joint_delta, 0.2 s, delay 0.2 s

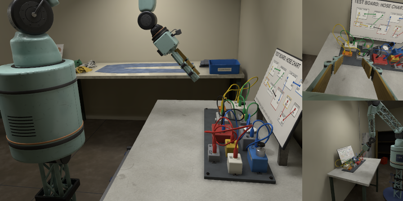R joints 47 45 138 -139 43 4, 371 -590 220, -1 -64 -77, -100 2 -1, 81. Torso joints 348. Base. Camera -886 -612 501, 93 18 -31, 17 -98 -5

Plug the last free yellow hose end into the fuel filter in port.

done
